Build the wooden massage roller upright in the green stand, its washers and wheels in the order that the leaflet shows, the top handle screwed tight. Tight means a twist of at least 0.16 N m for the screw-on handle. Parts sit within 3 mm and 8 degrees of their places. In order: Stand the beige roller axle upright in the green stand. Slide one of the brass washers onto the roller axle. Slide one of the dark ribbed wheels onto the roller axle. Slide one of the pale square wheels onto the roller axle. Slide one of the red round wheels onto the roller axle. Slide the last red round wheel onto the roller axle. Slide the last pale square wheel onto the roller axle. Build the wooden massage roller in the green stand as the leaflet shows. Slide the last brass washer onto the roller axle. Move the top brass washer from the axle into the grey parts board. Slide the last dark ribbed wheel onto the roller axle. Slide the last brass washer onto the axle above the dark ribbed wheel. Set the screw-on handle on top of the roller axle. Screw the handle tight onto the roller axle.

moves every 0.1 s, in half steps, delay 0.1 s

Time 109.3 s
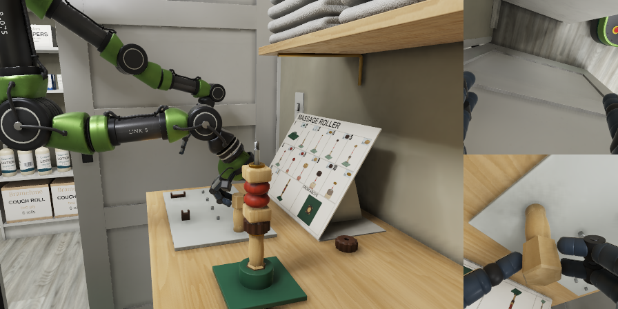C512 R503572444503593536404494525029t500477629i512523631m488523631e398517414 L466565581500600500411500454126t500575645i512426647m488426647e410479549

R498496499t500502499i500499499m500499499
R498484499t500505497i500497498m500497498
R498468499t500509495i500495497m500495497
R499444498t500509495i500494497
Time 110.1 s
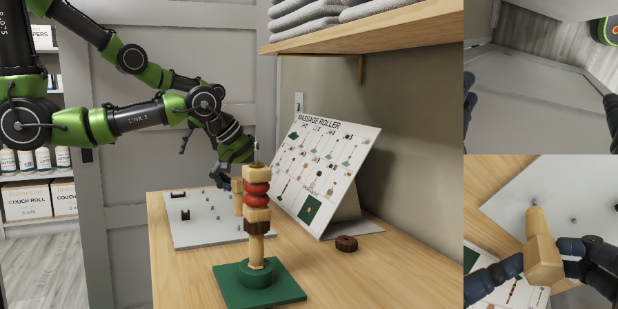C512 R503560443504593536404494526023t500480628i512521630m488519630e399517414 L466565581500600500411500454126t500575645i512426647m488426647e410479549

R505362435t500506498i500493498m500497499
R507360429t500507497i500493497m500496499
R507360427i500492497
R507362427
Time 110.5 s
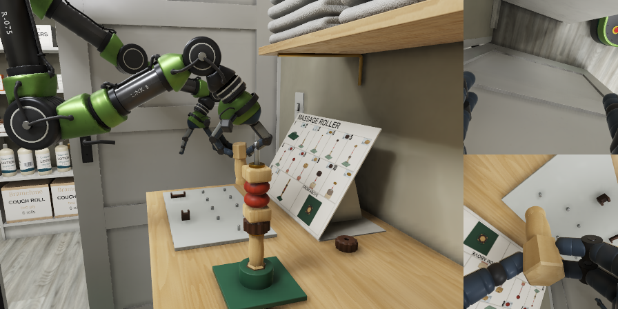C512 R505536433504593536404494526023t500480628i512521631m488519630e405516414 L466565581500600500411500454126t500575645i512426647m488426647e410479549

R507368427
R508382425
R509398422
R509420413
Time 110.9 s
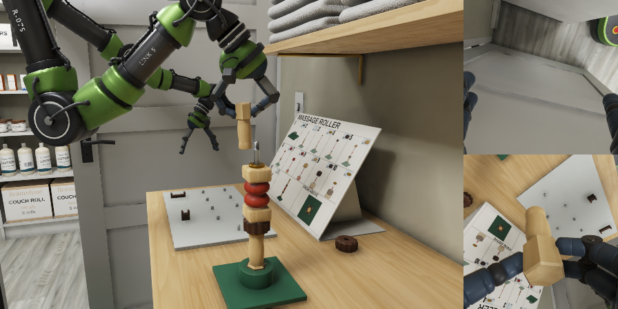C512 R506513420504593536404494526022t500480628i512521631m488519630e419514411 L466565581500600500411500454126t500575645i512426647m488426647e410479549

R509438405t500504498i500494497m500499499
R510458401
R510474401
R510490411
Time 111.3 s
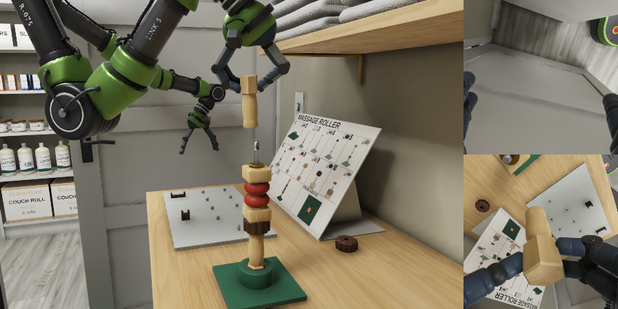C512 R508501404503593536404494525023t500480628i512521630m488519630e430510404 L466565581500600500411500454126t500575645i512426647m488426647e410479549

R505498427500502500500
R502502453
hold
hold
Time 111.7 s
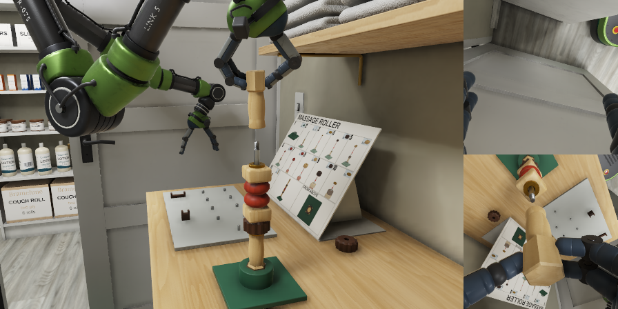C512 R510501391503593536404493526023t500480628i512521630m488519630e434507398 L466565580500600500411500454126t500575645i512426647m488426647e410479549

hold
hold
hold
R486496521
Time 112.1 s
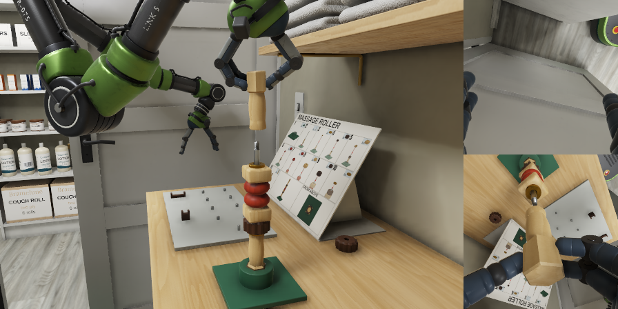C512 R510501390504593536404494526023t500480628i512521630m488519630e434507398 L466565581500600500411500454126t500575645i512426647m488426647e410479549

R476496543498498499500
R460500578498496501500
R447508604
R438530620498496501500
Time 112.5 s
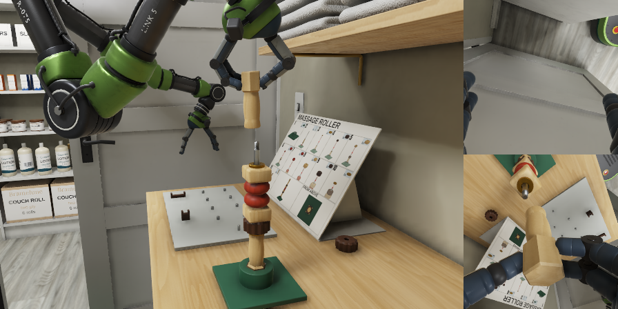C512 R507501396503594535403494525023t500480628i512521630m488519630e431509401 L466565580500600500411500454126t500575645i512426647m488426647e410479549

R436556621498496501500
R442586608497494503500
R450610594
R458628578499496502500
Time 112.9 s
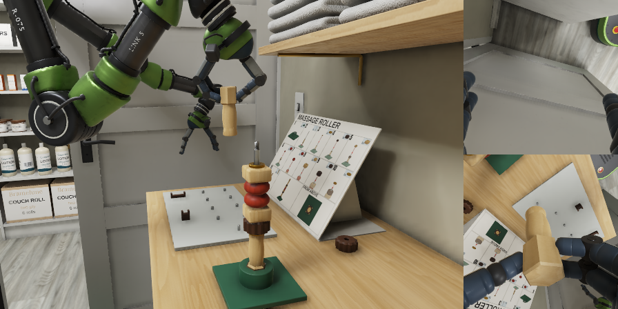C512 R497509417501594533403493523023t500480628i512521630m488519630e417514411 L466565581500600500411500454126t500575645i512426647m488426647e410479549

R462638571499496502500t500505498i500493497m500498499
R464640565498494501500t500506498m500497499
R464640565t500507497i500492497
R467638561498496499500
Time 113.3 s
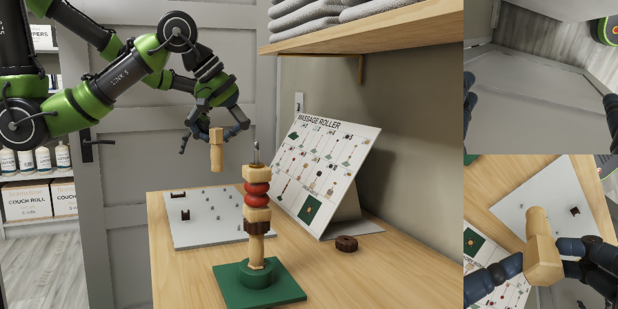C512 R491533430498595532403491521023t500480629i512521630m488519630e397517414 L465565581500600500411500454126t500575645i512426647m488426647e410479549

R468632558498496499500m500497499
R475618545
R481604532
R489584518
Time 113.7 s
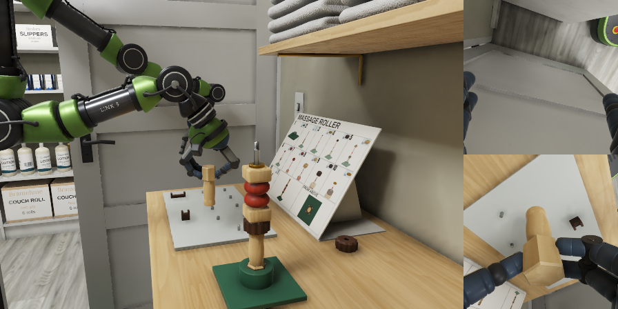C512 R485556440497595530402491518022t500480629i512521630m488519630e385516412 L465565581500600500411500454126t500575645i512426647m488426647e410479549

R494568509500500500500
R498540501
R498518499t500505498i500493497m500498500
Rt500504498i500494497m500499500
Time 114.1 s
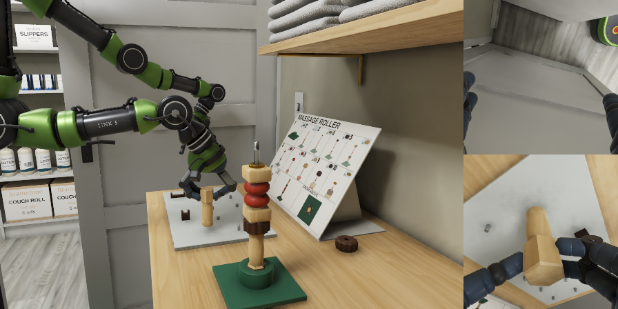C512 R484569443497595530402491518022t500480629i512521630m488519630e384516411 L466565581500600500411500454126t500575645i512426647m488426647e410479549

hold
hold
R500506500
R500514500
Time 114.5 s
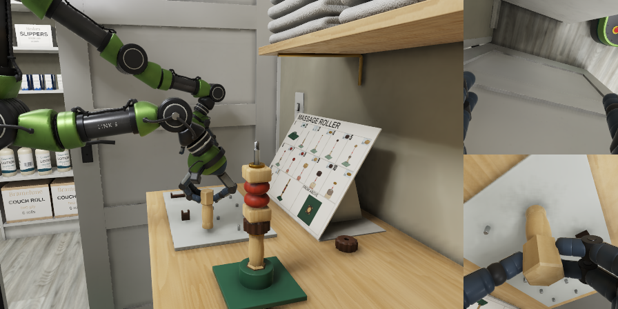C512 R484570443497595530402491518023t500480629i512521630m488519630e384516411 L465565581500600500411500454126t500575645i512426647m488426647e410479549

R500518500
R501516498
hold
R499504498
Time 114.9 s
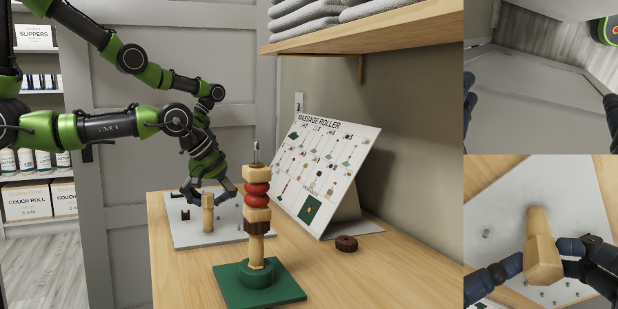C512 R484572443497595530402491518023t500480629i512521630m488519630e384516411 L465565581500600500411500454126t500575645i512426647m488426647e410479549

hold
hold
Rt500502500i500497499
Rt500500501i500499500m500499500
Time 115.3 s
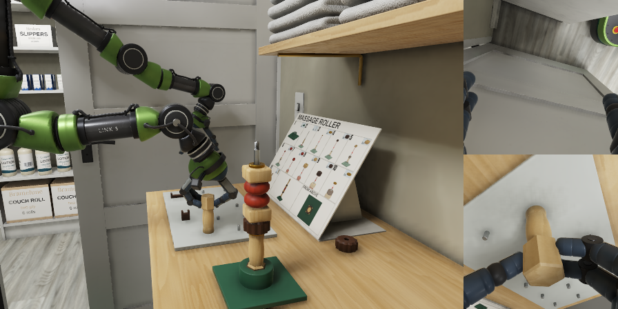C512 R484573443497595530402491518023t500480628i512521630m488519630e384516411 L465565581500600500411500454126t500575645i512426647m488426647e410479549

Rt500498500i500501500m500502500
Rt500497500i500503500m500503500
Rt500496499i500504500m500505500
Rt500494500i500506500m500507500
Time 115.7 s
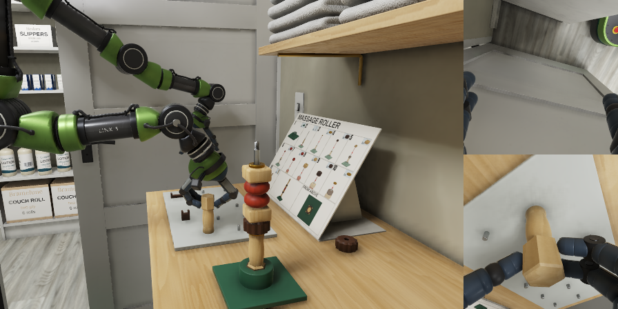C512 R484573443497595530402491518028t500477629i512523630m488521630e384516411 L465565581500600500411500454126t500575645i512426647m488426647e410479549

Ri500504500
Ri500502500
hold
hold
hold
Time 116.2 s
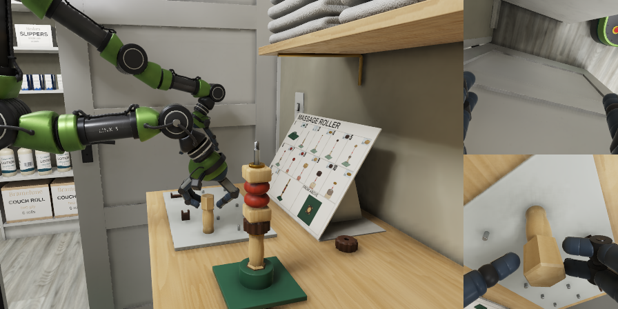C512 R484573443497595530402491518038t500472629i512528630m488527630e384516411 L465565581500600500411500454126t500575645i512426647m488426647e410479549

hold
R499490498
R497472495
R498452491
R499434489500502500500
R501414490498504499500
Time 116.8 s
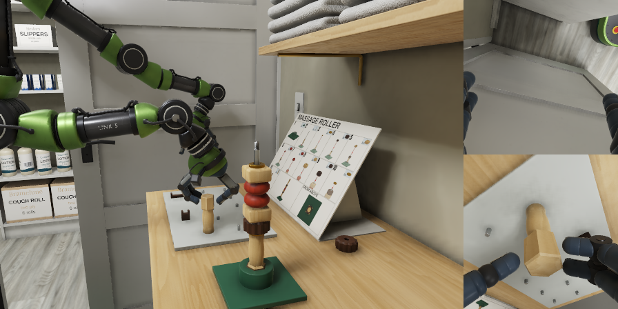C512 R484569442497595530402491518038t500472629i512528630m488527630e384516411 L466565581500600500411500454126t500575645i512426647m488426647e410479549

R500392492496510501500
R507376481491514502500
R516370463491516504500
R529374439489518503500
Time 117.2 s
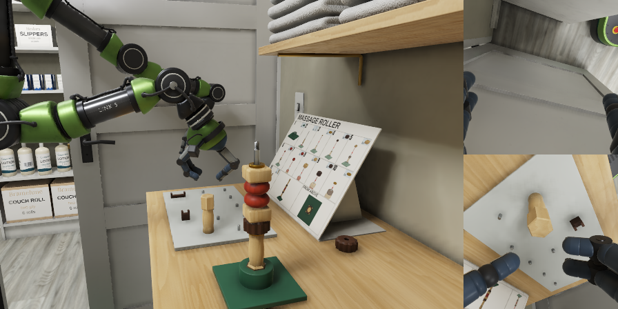C512 R485552440499596528403492523038t500472629i512528630m488527630e386516412 L465565581500600500411500454126t500575645i512426647m488426647e410479549

R538384421489518503500
R543396410489516503500
R544408406491516504500
R542420406491516502500
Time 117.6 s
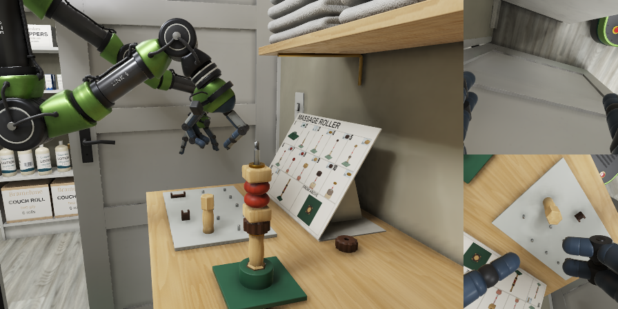C512 R491532428500597522406492533038t500472629i512528630m488527630e399517414 L466565581500600500411500454126t500575645i512426647m488426647e410479549

R542432408491514502500
R542448408489514501500
R542460408489514501500
R542474408491514502500
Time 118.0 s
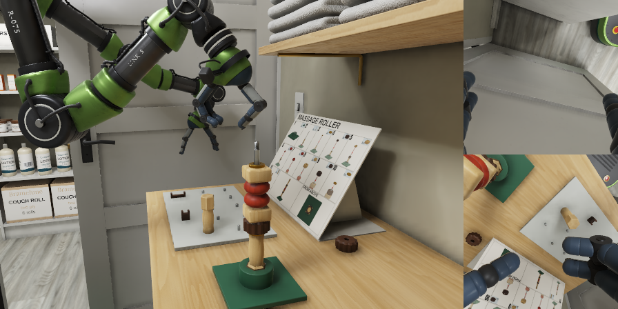C512 R499519412501598518410493542038t500472629i512528630m488527630e413515413 L466565581500600500411500454126t500575645i512426647m488426647e410479549

R541484410491512502500
R537494417493512502500
R532500428494510500500
R520504448494508500500
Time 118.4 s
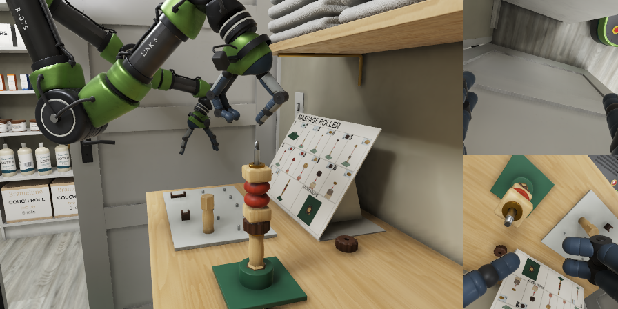C512 R507516396500599513413494549038t500472629i512528630m488527630e423512409 L466565581500600500411500454126t500575645i512426647m488426647e410479549

R510502472496504499500
hold
hold
hold
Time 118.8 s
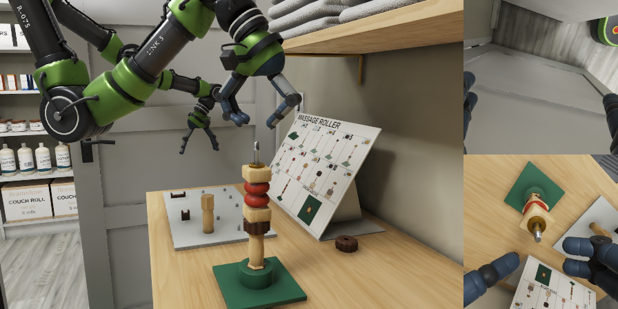C512 R510517389501599511415495552038t500472629i512528630m488527630e426511407 L466565580500600500411500454126t500575645i512426647m488426647e410479549

R498518501t500502500i500497500m500497500
R498538501i500499500m500499500
R498556501i500497500m500498500
R496562501t500502500m500498500
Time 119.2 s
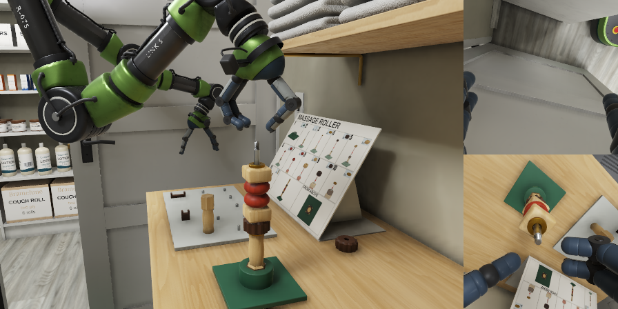C512 R510520389501599511415495552035t500473629i512526630m488526630e424512407 L466565581500600500411500454126t500575645i512426647m488426647e410479549

R496558501t500500501m500499500
R496550501t500502500i500499500m500498500
R498540501t500500501m500500501
R498534501
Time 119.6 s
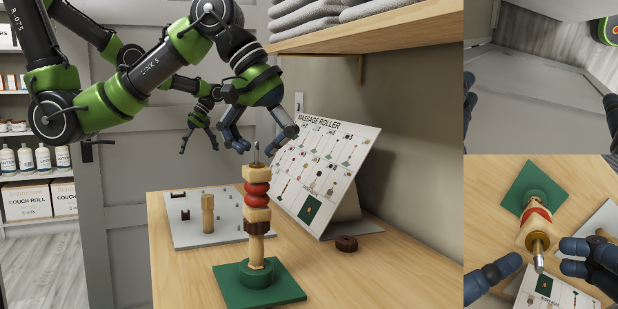C512 R510530390501599511415495552033t500475629i512524630m488524630e419514409 L466565581500600500411500454126t500575645i512426647m488426647e410479549

R498522499t500499500
hold
hold
Rm500500499
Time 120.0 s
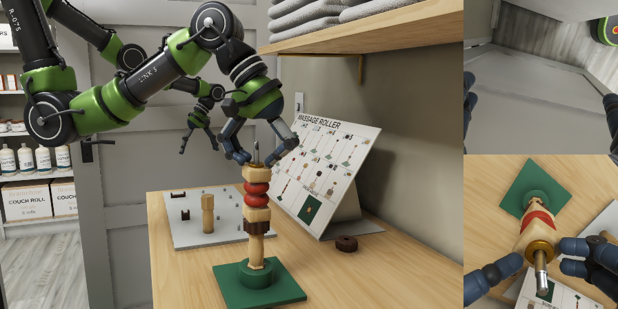C512 R510534390501599510415496552032t500475629i512524630m488525631e417514409 L465565581500600500411500454126t500575645i512426647m488426647e410479549

hold
Rt500503501i500496500m500495499
Rm500495500
Rt500504501i500496500
Rt500503501i500496500m500495500
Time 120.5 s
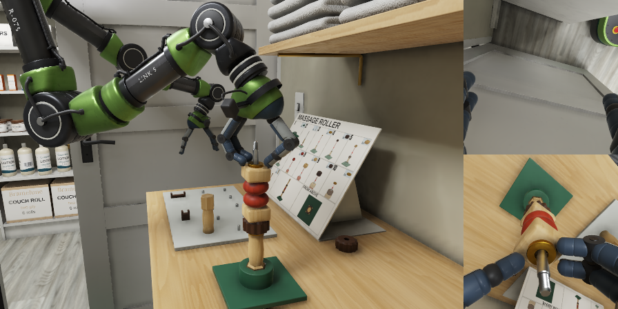C512 R510534389502599510415496552027t500478628i512522630m488521630e417514409 L465565581500600500411500454126t500575645i512426647m488426647e410479549

Rt500503501i500496500m500495500
Rt500503501i500501500m500495500
Rt500503501m500495500
Rt500503501m500501500
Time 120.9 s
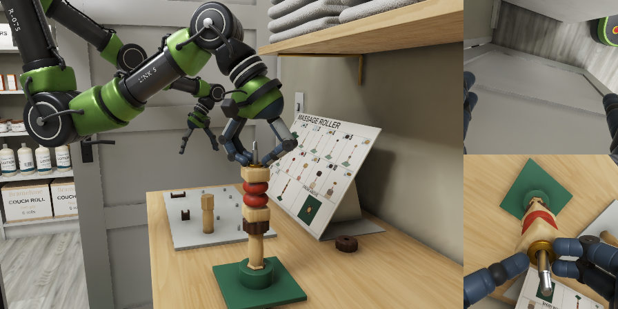C512 R510534389502599510415496552019t500482628i512519630m488516631e417514409 L465565581500600500411500454126t500575645i512426647m488426647e410479549

Rt500503501
Rt500499501i500498500m500498499
Rt500499500i500496499m500496499
hold
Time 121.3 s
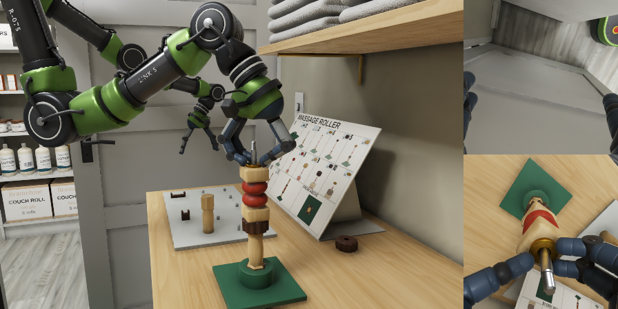C512 R510534390501599510415496552017t500485628i512521630m488517631e417514409 L466565581500600500411500454126t500575645i512426647m488426647e410479549

Rt500501500
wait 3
R496498499
R498492499
R500486500
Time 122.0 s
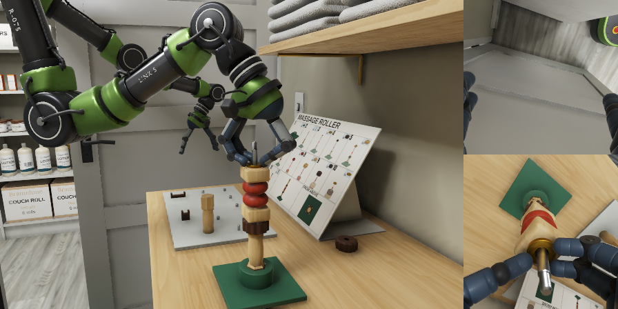C512 R510534390501599511415495552016t500484628i512519630m488514631e417514409 L465565581500600500411500454126t500575645i512426647m488426647e410479549

R500480500
R500476500t500502499i500498499m500497499
R498474501t500502499i500498500m500497499
R498470501t500501502i500498501m500498501
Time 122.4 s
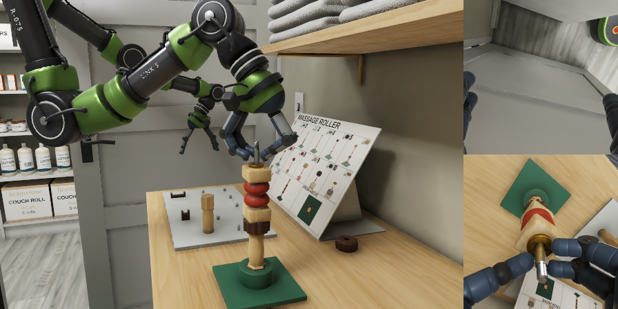C512 R510531390501599511415495552012t500486627i512517629m488512630e419514409 L466565581500600500411500454126t500575645i512426647m488426647e410479549

R498468501t500502502i500497501m500496501
R498466499t500503502i500496501
R498466499t500504500i500496500m500495500
R496466499t500505500i500495500m500495500
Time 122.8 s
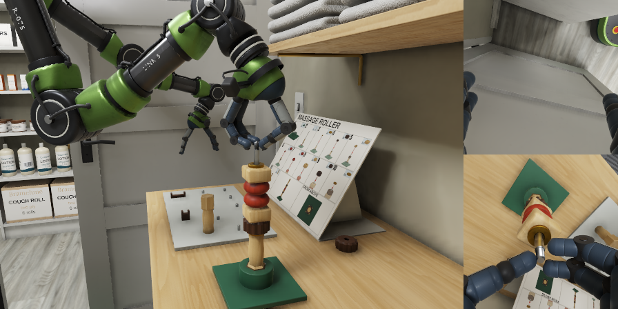C512 R510526390501599511415495552006t500488629i512514630m488508631e421513408 L466565581500600500411500454126t500575645i512426647m488426647e410479549

Rt500505500i500495500
R496488499t500505500i500495500m500498500
Rt500503500i500495500
Ri500495500
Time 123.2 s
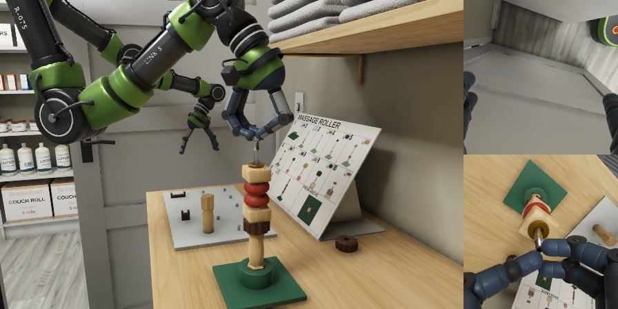C512 R510522390501599511415495552000t500494629i512508630m488504631e423512408 L466565581500600500411500454126t500575645i512426647m488426647e410479549

Rt500490500i500507500m500510500
Rt500483500i500517500m500515500
Rt500483500i500517500m500518500
Rt500489500
